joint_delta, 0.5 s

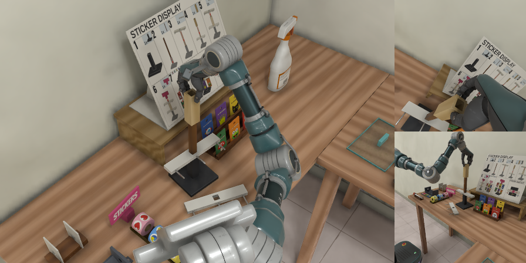R joints 25 67 27 92 57 -103 4, 438 -571 380, 1 0 -100, 95 -32 1, 28, tips 16 24 124, 23 67 125, 7 67 125, -10 43 56, -22 42 51. Torso joints 814. Base. Camera -68 234 1209, 36 -59 -72, -86 -51 -1

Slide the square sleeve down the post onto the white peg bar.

R392406581536442543457486t501522494i499490497m499489496r500500500l500500500 B500500500
